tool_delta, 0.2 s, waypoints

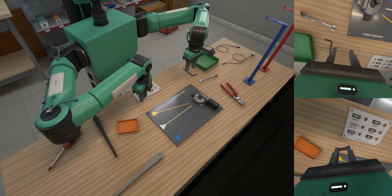R -30 630 536, 1 100 0, 47 0 89, 27. L 237 598 722, 0 100 0, -80 0 -60, 42. Base. Camera 694, -1 77 64, 100 2 0

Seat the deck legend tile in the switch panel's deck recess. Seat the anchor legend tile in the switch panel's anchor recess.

R547537515500501529494 L501500500500500500500
